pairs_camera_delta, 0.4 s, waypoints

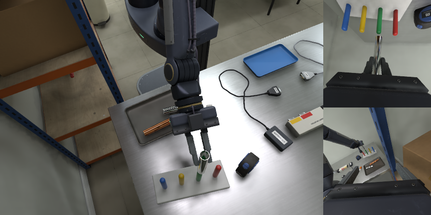R -224 -396 701, 24 96 -14, -92 27 27, 110. L 99 126 526, 23 97 -2, 97 -22 3, 21. Camera 716, -9 -52 -85

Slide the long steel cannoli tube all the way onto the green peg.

R: position x=+0 y=+0 z=+0 rotation rx=-0.1 ry=+0.0 rz=+0.0 | L: position x=+3 y=+26 z=+45 rotation rx=+0.0 ry=-0.4 rz=+0.2 grip=-21
